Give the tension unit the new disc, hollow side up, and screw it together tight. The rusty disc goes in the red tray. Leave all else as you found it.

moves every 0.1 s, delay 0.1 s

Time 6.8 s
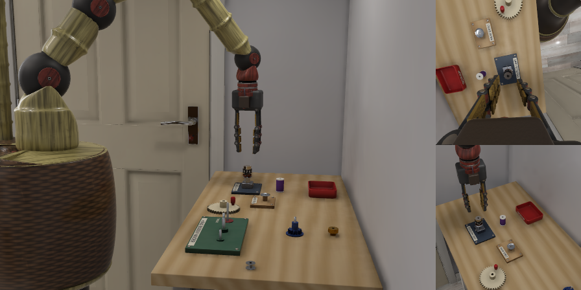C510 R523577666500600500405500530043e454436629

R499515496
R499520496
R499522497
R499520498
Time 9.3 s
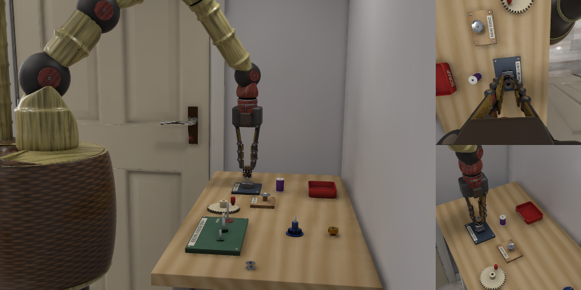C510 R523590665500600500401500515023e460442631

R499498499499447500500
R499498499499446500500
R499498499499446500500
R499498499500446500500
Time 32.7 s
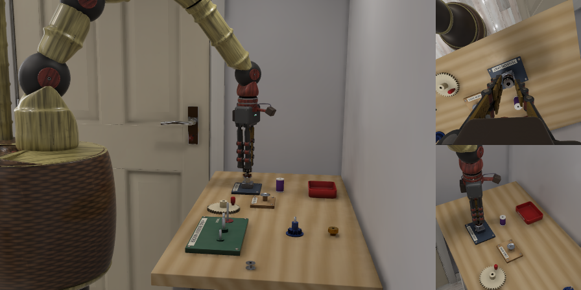C510 R523589665500600500546500589032e456445629

R500498499500557500500
R500499500501557500500
R499499500501557500500
R499498499501557500500
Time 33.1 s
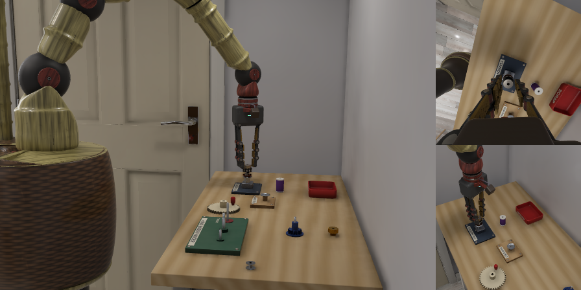C510 R523589665500600500599500515032e456446629

R499498499500557500500
R499498499500558500500
R499499499501558500500
R500498499501557500500
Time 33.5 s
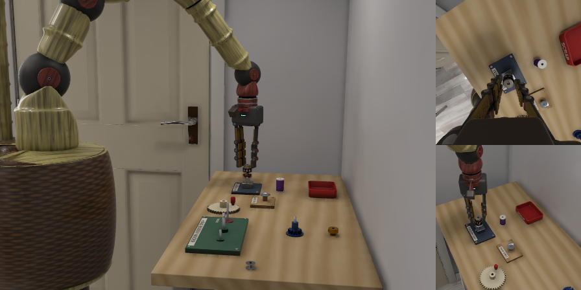C510 R523589665500600500578500437032e456446629

R500498499501557500500
R500498500501557500500
R499499499501558500500
R499498499501558500500
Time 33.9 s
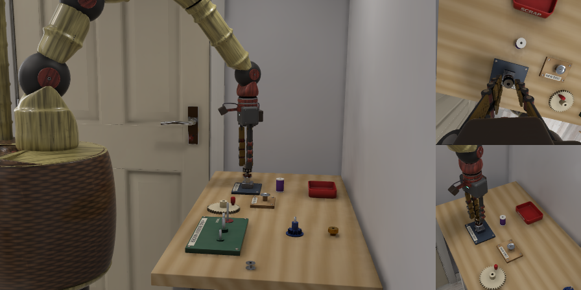C510 R523589665500600500516500401032e456446629

R499498499501557500500
R499498499501557500500
R499498499500557501500
R499498500500557501500
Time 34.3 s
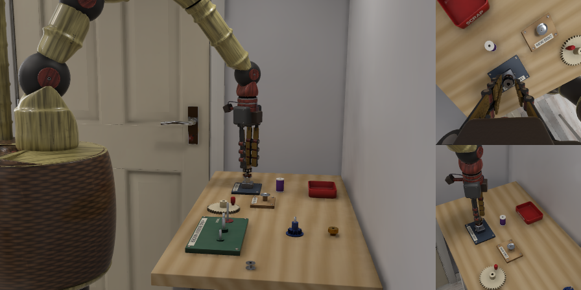C510 R523589665500600500430500429032e456446629

R499498500501558500500
R499499499501558499481
R499498499501557500500
R499498499500553500500
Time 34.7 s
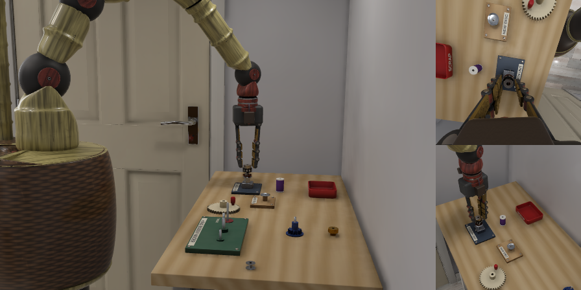C510 R523589665500600500400500504032e456446629

R500498499500534500500
R499499499500513500500
hold
hold
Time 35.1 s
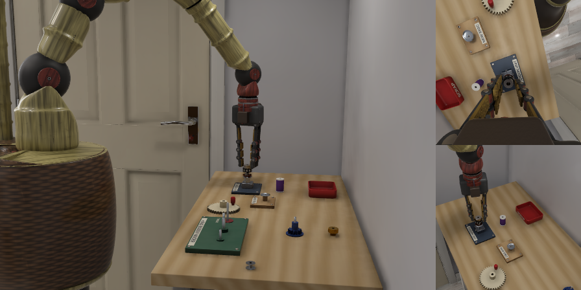C510 R523589665500600500410500543032e456446629

hold
hold
hold
R500498500500477500500
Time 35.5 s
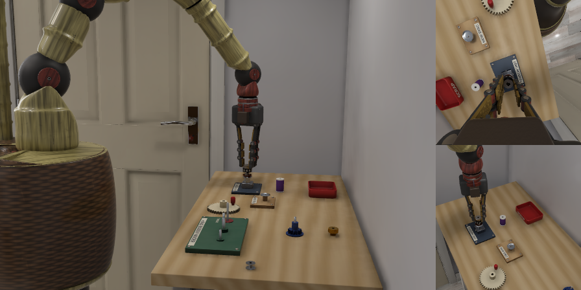C510 R523589665500600500410500543023e456446629

R500498499500454500500
R500498500500444499500
R500498500500443499500
R500498500500443500500
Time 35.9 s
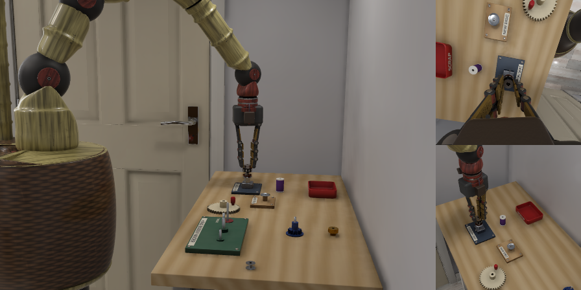C510 R523589665500600500402500482023e456446629

R499498500500443500500
R499498500500442499500
R499497500499442499500
R499497500499443500500
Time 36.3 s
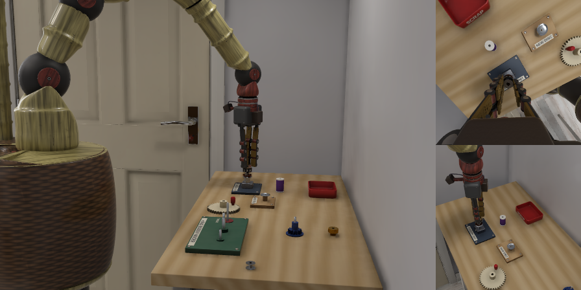C510 R523589665500600500447500415023e456446629

R499497500500443500500
R499497500500442500500
R499497500499442500500
R499497500499443500500
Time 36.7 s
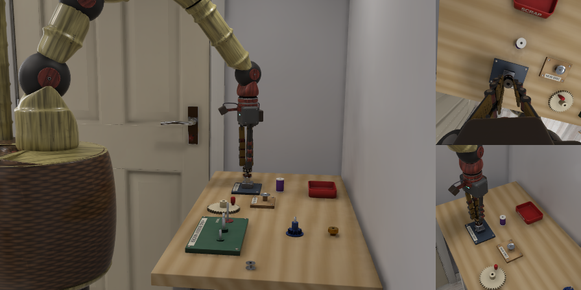C510 R523589665500600500528500404023e456446629

R499497500499443500500
R499497500499443499500
R499497500499442499500
R499496499500442499500
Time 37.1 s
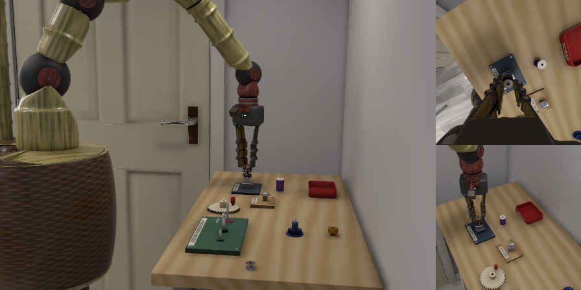C510 R523589665500600500589500455023e456446629

R499496499500443500500
R499496499499443499500
R499496499499442499500
R499496499499442500500
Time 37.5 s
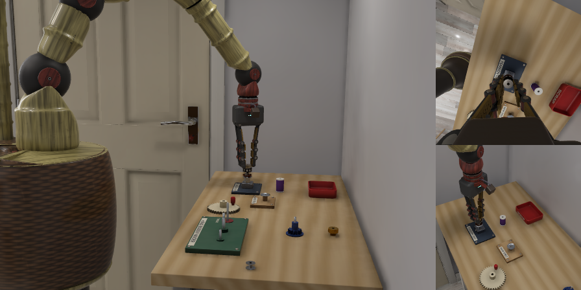C510 R523589665500600500593500536023e456446629

R499496499500443500500
R499496499500443500500
R499496499499443499500
R499498499499442499500
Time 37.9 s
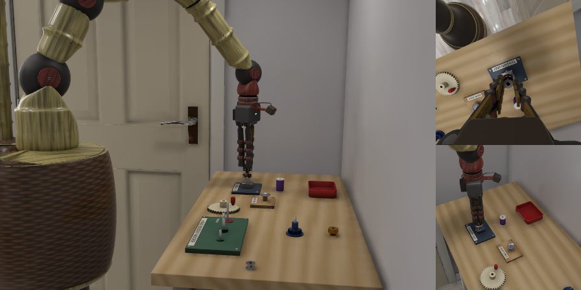C510 R523588665500600500536500593023e456445628

R499499499500446500500
R499499499500466501500
R499499499500487500500
hold
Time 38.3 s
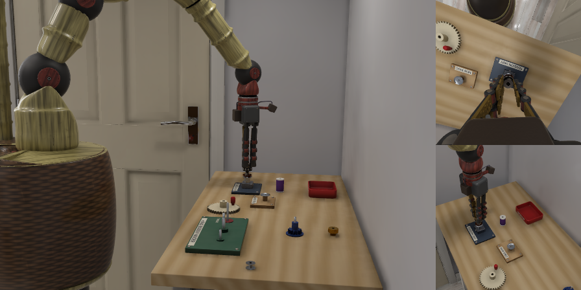C510 R523588665500600500476500597023e456445629

hold
R499495499
R499492499
R500486500
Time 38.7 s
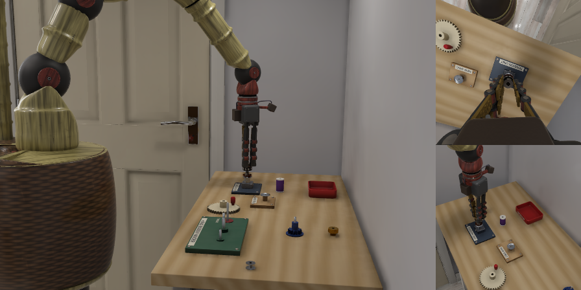C510 R523588665500600500475500597023e455445629

R499483502500501500500
R500482509500504500500
R501485518500508500500
R504490530500513500500
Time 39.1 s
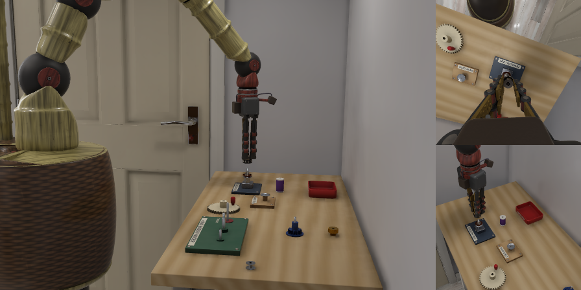C510 R523582666500600500478500597023e453443628

R504497537500516501500
R504506537500518500500
R504513533501519500500
R502523525501519500500
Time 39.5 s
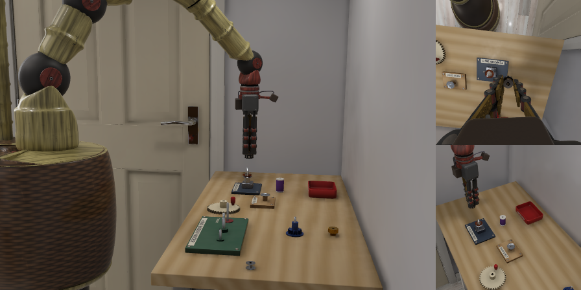C510 R525582682500600499503501600023e455447636

R502531518501518499500
R501536514501518499500
R501536511501516499500
R501530508501513500500
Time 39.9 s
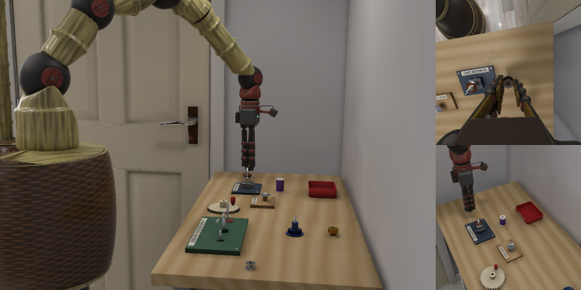C510 R526596691499600499529501596023e459457643

R501521505501509499513
R500511502
R499504499
hold
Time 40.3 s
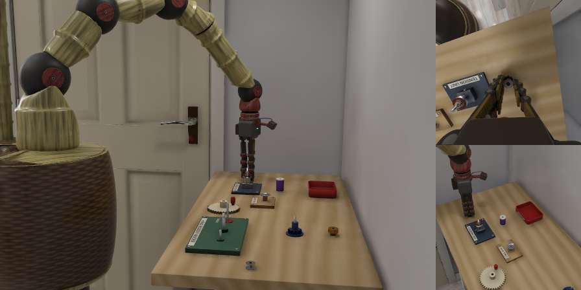C510 R527605693500600500539500592023e462464646

hold
hold
hold
hold
hold
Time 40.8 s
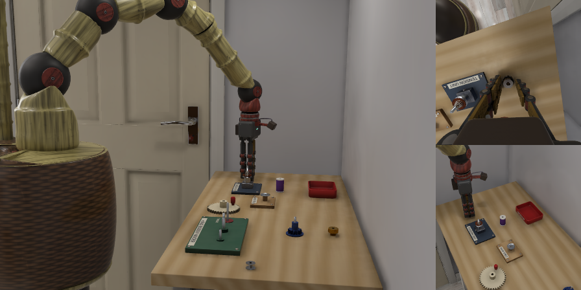C510 R527605693500600500539500592036e462464646

R499494498500503500500
R499488497500506500500
R499478493500510500500
R498471488501514500500
R497466481501517501500
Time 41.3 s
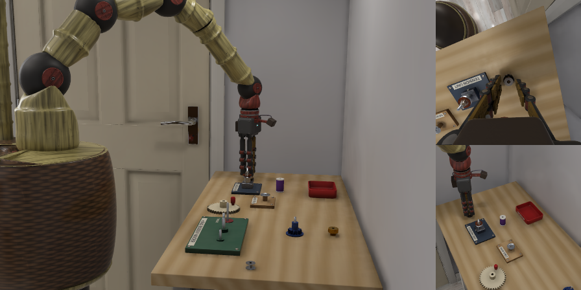C510 R527602692500600500544500590036e461461645

R496466475500519501503
R495473468500520501500
R494483463500520500500
R494494460500520500500
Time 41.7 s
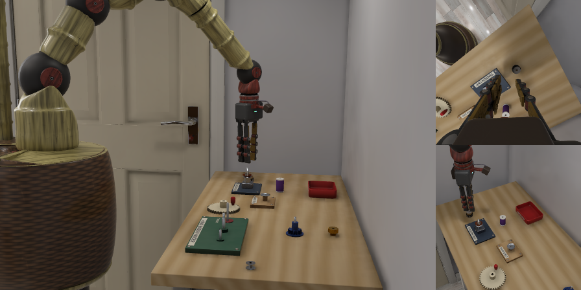C510 R525589684500600500565500576036e457450637

R495501461499520501500
R496507469499520501500
R497510479500519500500
R497511490500518500500
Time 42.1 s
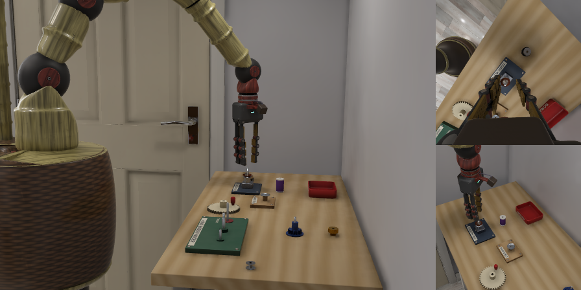C510 R523588667500600500586500550039e455446630

R499508496500516500500
R499505499499512500500
R499503500500508500500
hold
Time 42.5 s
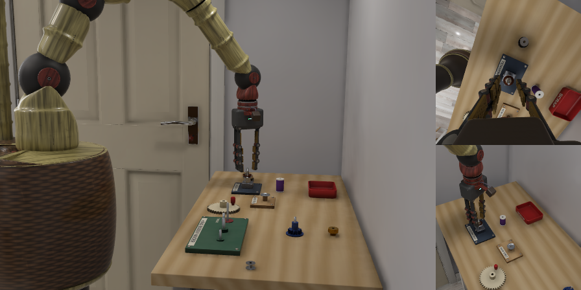C510 R523592665500600500596500529039e457447629

R499499499500501500500
hold
hold
R500501499500500501500
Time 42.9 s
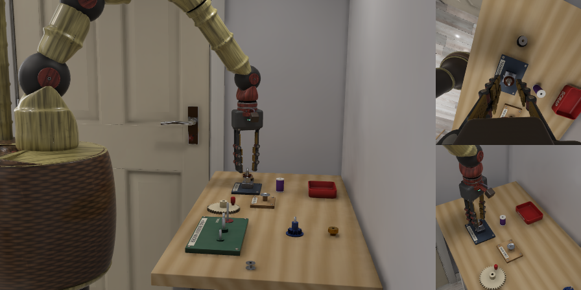C510 R523593665500600500597500526039e457448629

R501503499499500503500
R501507499499500505500
R501508500499500505497
R500507499499500504497
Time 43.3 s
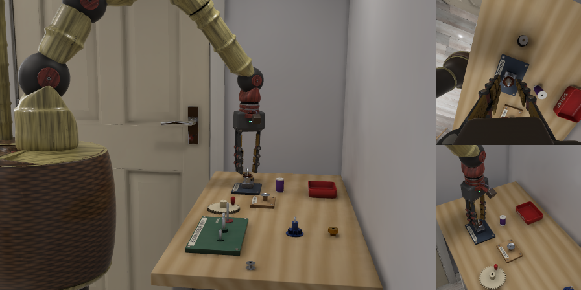C510 R523594665496600499597504526039e459450630

R500503499
hold
hold
R499498499500500500491
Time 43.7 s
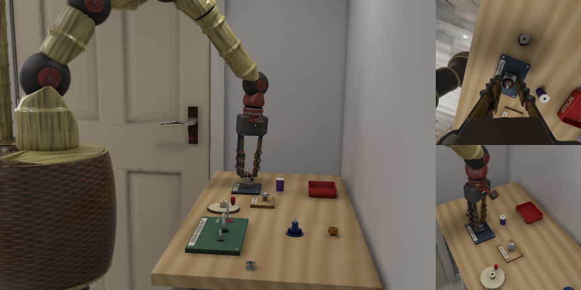C510 R523597665492600498596508526036e462453631

hold
hold
hold
hold
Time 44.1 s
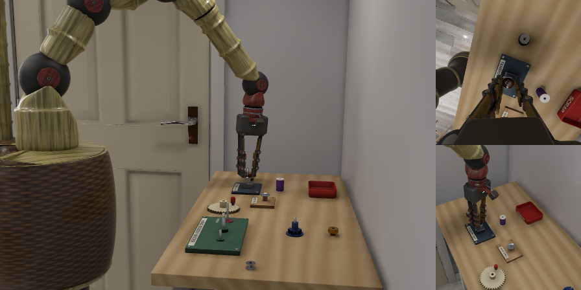C510 R523597665492600498596508526028e462453631

hold
R499497500
R499495500
R499492499
R499490499
R499490499
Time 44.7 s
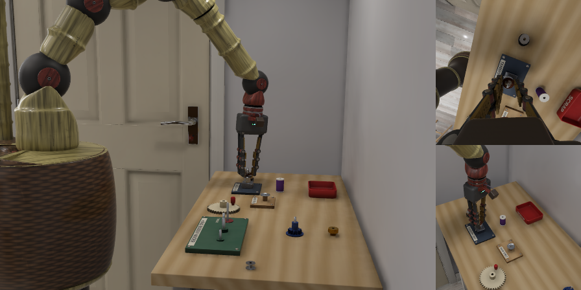C510 R523596665492600498596508526028e461452631

R499493499
hold
hold
hold
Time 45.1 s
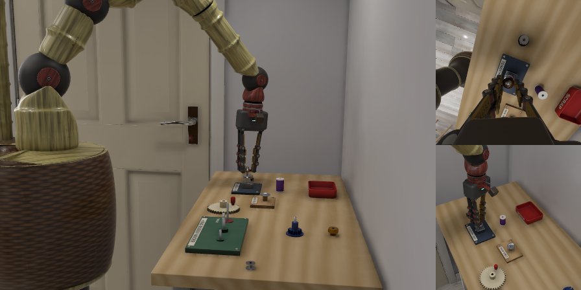C510 R523593665492600498596508526028e460451630

R499495500
R499492500
R499487499
R500484499
R504483498500502500500
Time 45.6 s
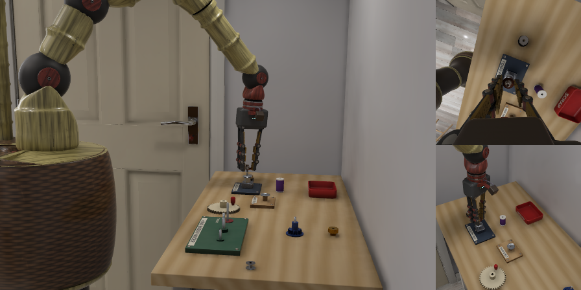C510 R523591665492600498596508526028e460450630

R508485497500506500500
R515490496500510499500
R521494495499514499500
R525497493499516499500
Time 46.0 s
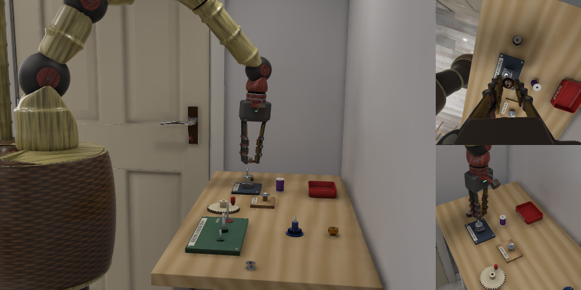C510 R527585664493600499598507518028e459448628

R528498493499518498500
R528498493500518498500
R527498493500518498500
R528497493500518498500
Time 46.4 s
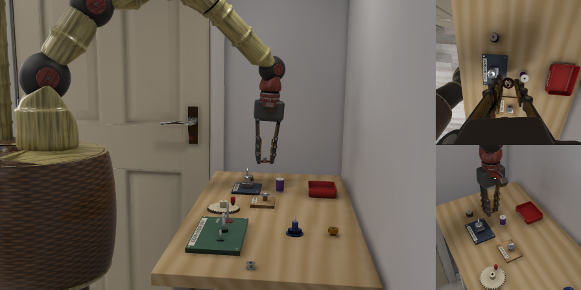C510 R538585662494600499600506493028e465452627

R527498494499518498500
R527498494499518498500
R528498494500518498500
R527498493500518498500
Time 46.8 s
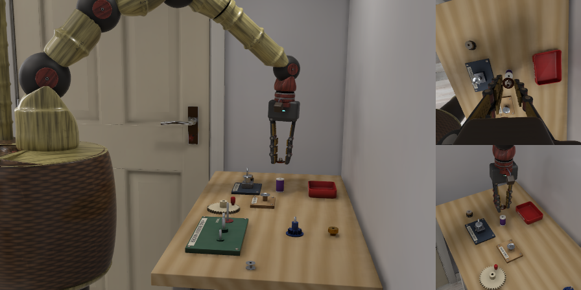C510 R549585659495600499595504470028e471458626

R527498493500518498500
R527499493500518498500
R527499494500518498500
R527499495500518498500
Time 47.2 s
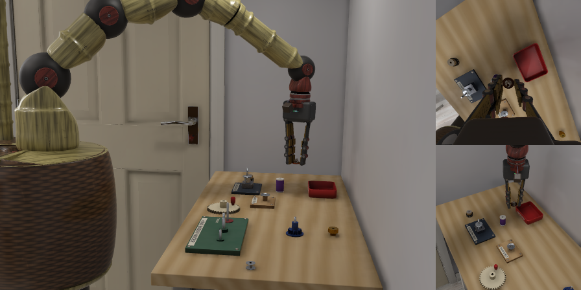C510 R563585656497600500582502443028e477465624

R526500495500518498500
R523504495500518498500
R521510495500518498500
R517515496500518499500
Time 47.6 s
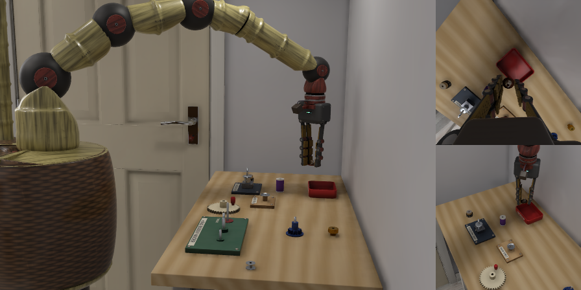C510 R574586654499600500565501424028e483473623

R515518497500518499500
R511517498500518499500
R506515498500518499500
R502510498501517499500
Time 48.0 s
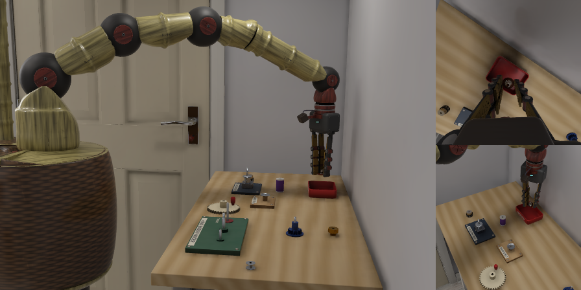C510 R582594653499600500542500409028e488485623

R500507499501515499500
R499504500500511499500
R498502501500507500500
R498499501500503500500
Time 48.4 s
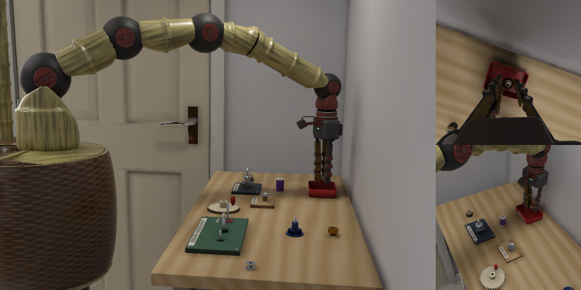C510 R583599652500600500522500402028e489488623

hold
hold
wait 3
R497498500
hold
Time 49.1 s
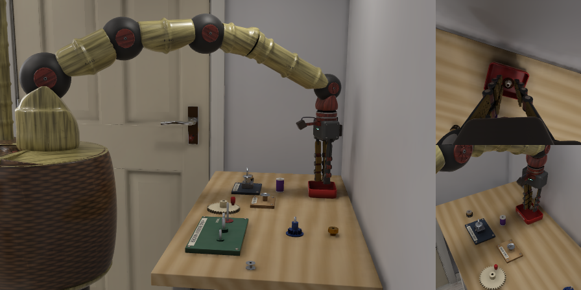C510 R583599652500600500519500402028e489488623

hold
hold
R499500501
R500503502
